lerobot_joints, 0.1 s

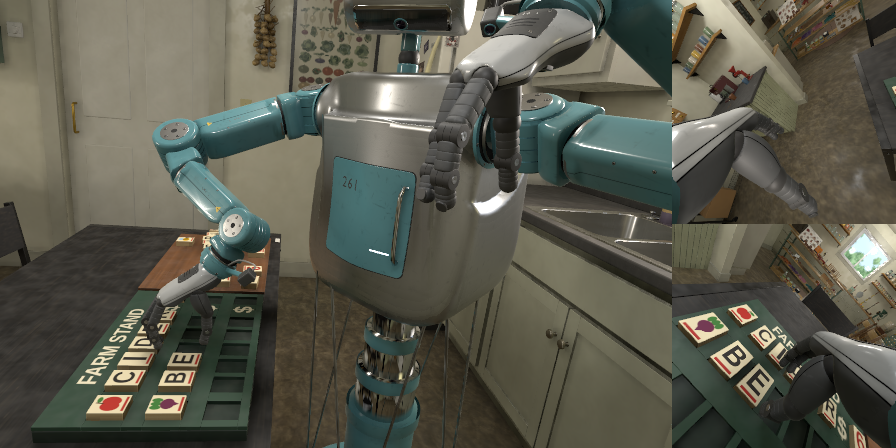R joints 78 29 -113 115 30 -92 129, 423 -142 816, 0 0 -100, 88 -48 0, 59, tips 15 9 125, 21 83 125, 4 84 125. L joints 67 73 -17 131 83 -105 46, 387 339 1183, 0 0 -100, -100 0 0, 96, tips 15 12 123, 21 -106 124, 4 -106 125. Torso joints 320. Base. Camera 709 509 1234, -68 -69 -27, -73 68 9
{"right_j1.pos": 78.1, "right_j2.pos": 28.8, "right_j3.pos": -113.0, "right_j4.pos": 115.0, "right_j5.pos": 29.8, "right_j6.pos": -92.2, "right_j7.pos": 128.6, "right_grip.pos": 62, "right_thumb_x.pos": 15.3, "right_thumb_y.pos": 9.2, "right_thumb_z.pos": 124.5, "right_index_x.pos": 21.2, "right_index_y.pos": 83.5, "right_index_z.pos": 125.3, "right_middle_x.pos": 3.9, "right_middle_y.pos": 83.8, "right_middle_z.pos": 125.4, "left_j1.pos": 67.4, "left_j2.pos": 73.2, "left_j3.pos": -17.4, "left_j4.pos": 130.6, "left_j5.pos": 82.8, "left_j6.pos": -105.3, "left_j7.pos": 45.6, "left_grip.pos": 100, "left_thumb_x.pos": 15.2, "left_thumb_y.pos": 12.0, "left_thumb_z.pos": 123.1, "left_index_x.pos": 21.2, "left_index_y.pos": -105.7, "left_index_z.pos": 124.2, "left_middle_x.pos": 4.1, "left_middle_y.pos": -106.2, "left_middle_z.pos": 125.3, "t1.pos": 320.0, "forward.pos": 0.0, "left.pos": 0.0, "turn_left.pos": 0.0}

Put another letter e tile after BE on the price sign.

{"right_j1.pos": 84.1, "right_j2.pos": 44.4, "right_j3.pos": -122.0, "right_j4.pos": 127.1, "right_j5.pos": 19.2, "right_j6.pos": -78.7, "right_j7.pos": 116.6, "right_grip.pos": 63, "right_thumb_x.pos": 15.3, "right_thumb_y.pos": 8.3, "right_thumb_z.pos": 124.5, "right_index_x.pos": 21.2, "right_index_y.pos": 83.5, "right_index_z.pos": 125.3, "right_middle_x.pos": 4.0, "right_middle_y.pos": 84.1, "right_middle_z.pos": 125.5, "left_j1.pos": 67.3, "left_j2.pos": 73.2, "left_j3.pos": -17.4, "left_j4.pos": 130.7, "left_j5.pos": 82.8, "left_j6.pos": -105.4, "left_j7.pos": 45.7, "left_grip.pos": 100, "left_thumb_x.pos": 15.2, "left_thumb_y.pos": 12.0, "left_thumb_z.pos": 123.1, "left_index_x.pos": 21.2, "left_index_y.pos": -105.7, "left_index_z.pos": 124.2, "left_middle_x.pos": 4.1, "left_middle_y.pos": -106.2, "left_middle_z.pos": 125.3, "t1.pos": 320.1, "forward.pos": -0.1, "left.pos": -0.1, "turn_left.pos": 0.0}
